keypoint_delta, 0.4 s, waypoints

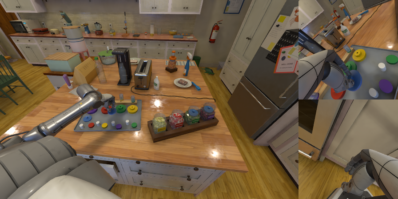R 221 1128 -327, 0 100 0, -23 0 -97, 30, tips 15 28 134, 25 74 135, 6 74 135, -11 74 131. L -260 565 571, -1 100 0, -46 0 -89, 2, tips 16 -36 134, 17 -63 135, 7 -48 71, -11 -45 62. Base. Head 35 40. Camera 1600, 0 64 76, 100 0 0

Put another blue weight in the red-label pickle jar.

R500500500499500496501500505t500500500i500500500 L612453490501499504503499492t501486496i502513496m500499496r500498498 B500500500
